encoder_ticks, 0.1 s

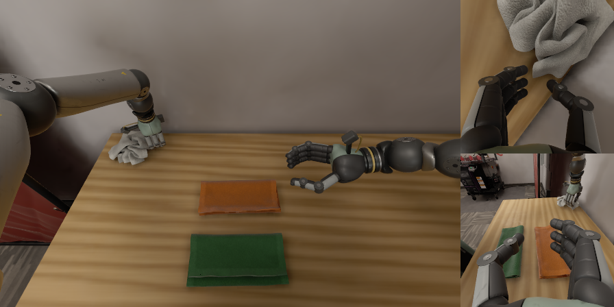R joints 88 82 -105 121 -20 42 146, 437 -163 1031, 5 95 -31, 100 -4 5, 44, tips 0 -32 145, 23 30 147, 0 30 147, -23 30 147. L joints 95 22 -127 54 -56 10 -26, 736 310 845, 23 11 -97, 87 43 26, 32, tips 0 25 145, 23 -24 147, 0 -24 147, -23 -24 147. Torso joints 719. Base. Head 0 49. Camera 134 -1 1442, 66 0 -75, 0 -100 0
3047,2986,858,3423,1822,2525,3711,44,0,-32,145,23,30,147,0,30,147,-23,30,147,3132,2303,604,2660,1412,2166,1751,32,0,25,145,23,-24,147,0,-24,147,-23,-24,147,719,0,0,2048,2049,2602

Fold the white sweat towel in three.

3047,2986,858,3423,1822,2524,3711,44,0,-32,145,23,30,147,0,31,147,-23,30,147,3129,2306,605,2664,1416,2161,1753,32,0,26,145,23,-24,147,0,-24,147,-23,-24,147,719,0,0,2048,2049,2603
